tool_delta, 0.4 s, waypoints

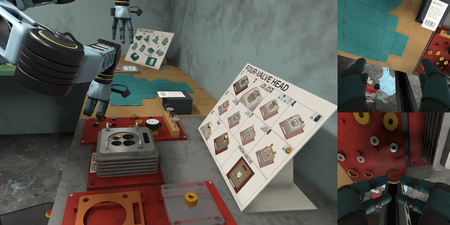R -218 338 718, -21 98 -1, 5 1 -100, 19, tips 19 -17 109, 19 18 110, -19 12 107, -19 -12 107. L -198 123 1111, 0 100 0, 48 0 -88, 112, tips 19 66 131, 19 -66 131, -19 -66 131, -19 66 131. Base. Camera 1213, 3 38 92, 100 -7 0

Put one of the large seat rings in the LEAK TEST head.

R567599440480499410485t500506497i500491495m500498499r500502499 L500500500 B500500500
